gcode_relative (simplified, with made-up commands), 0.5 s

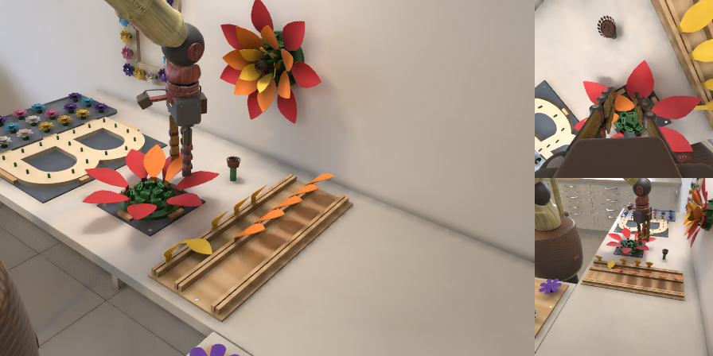R 608 117 79, 5 11 -99, -30 -95 -12, 35. Base. Camera 53 -737 647, 59 62 -51, 74 -66 6

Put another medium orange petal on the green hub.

G91 G1 X0.1 Y0.3 Z0.2 A0.0 B0.0 C0.0 S53.0
